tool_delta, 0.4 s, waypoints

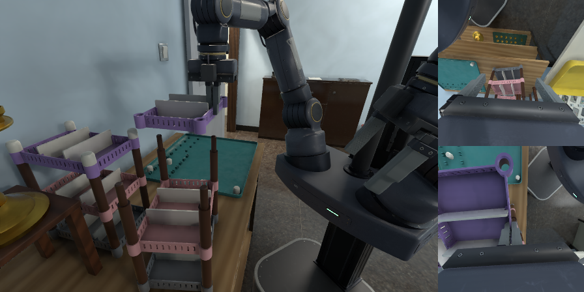R -14 148 524, 1 100 1, 97 -1 -25, 2. L 237 169 290, -39 91 12, -29 0 -96, 110. Base. Camera 1273, 0 43 90, 100 0 0

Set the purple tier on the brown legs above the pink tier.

R373525517501499478498 L501501500 B500500500
